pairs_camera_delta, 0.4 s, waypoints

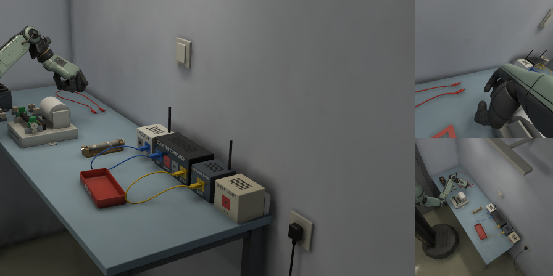R -523 -179 2170, 4 80 60, 96 13 -24, 15, tips 22 32 129, 23 80 131, 8 52 90, -14 48 79. Base. Camera 747, 4 -93 -36

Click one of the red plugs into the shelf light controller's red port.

position x=+1 y=+0 z=+0 rotation rx=-0.1 ry=-0.4 rz=-0.5 grip=+1 thumb thumb_x=+0 thumb_y=-1 thumb_z=+0 index index_x=+0 index_y=+0 index_z=+0 middle middle_x=+0 middle_y=+0 middle_z=+0 ring ring_x=+0 ring_y=+1 ring_z=+0 | base forward=+0 left=+0 turn_left=+1.3
